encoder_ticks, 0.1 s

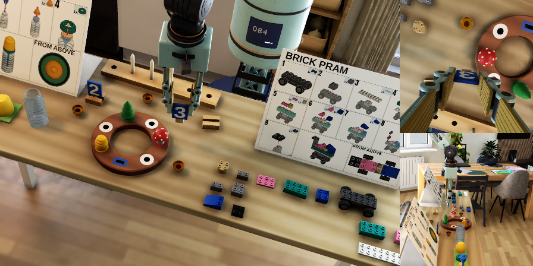R joints 11 36 100 1 45 -21, 790 -140 152, -2 1 -100, 18 -98 -1, 43. Torso joints 154. Camera 1691 69 1123, -64 -10 -76, -27 96 10
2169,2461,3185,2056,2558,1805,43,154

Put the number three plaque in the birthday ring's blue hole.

2190,2495,3103,2050,2595,1823,38,154
